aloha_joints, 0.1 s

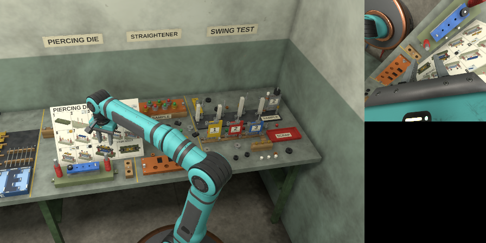R joints -43 -14 107 1 87 68, 387 306 222, -1 1 -100, 42 91 0, 41. Base. Camera -709 157 1300, 73 -13 -67, -15 -99 3
[-0.750, -0.251, 1.870, 0.010, 1.522, 1.180, 0.37, 0.000, 0.000, 0.000]

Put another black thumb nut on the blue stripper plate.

[-0.612, -0.326, 1.933, 0.001, 1.536, 0.824, 0.38, 0.000, 0.000, 0.000]
